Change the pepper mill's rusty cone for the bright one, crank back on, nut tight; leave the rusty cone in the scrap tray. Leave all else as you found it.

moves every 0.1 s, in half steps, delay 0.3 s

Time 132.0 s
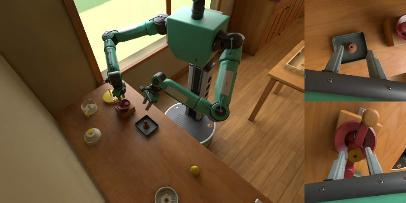C550 R430750467500600500524500597038e414679557 L476732431455588483464500593046e579708398

R504498501500438500500
R504498499500476500500
hold
R502498500500500500477
hold
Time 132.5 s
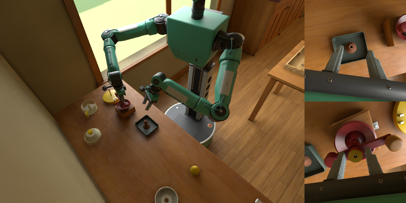C550 R430750467500600500449500586038e413677557 L476732431455588483464500593046e579708399

hold
hold
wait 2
R504498499500546500500
R504498499500590500500
R504498499500608500500e502508498
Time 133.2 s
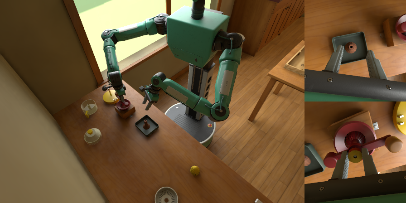C550 R430750467500600500449500586026e413677557 L476732431455588483464500593046e579708398

R504498499500610500500
R504498499500610502500
R504498499498610502500
R504498499498610500500e502508498
R504498499498610500500
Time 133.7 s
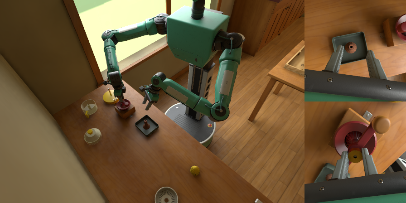C550 R430750467500600500517500598026e413679557 L476732431455588483464500593046e579708399

R504498499498608500500
R504498499498608500500
R504498499500610500500e503512495
R504498499500610502500
R504498499498610502500
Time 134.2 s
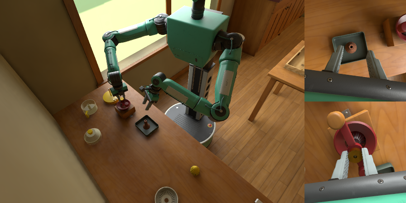C550 R430750467500600500592500539026e414682558 L476732431455588483464500593046e579708398

R504498499498610502500e502508500
R504498499498610502500
R504498499500608500500
R504498499500608500500
R504498499498608502500e503512497
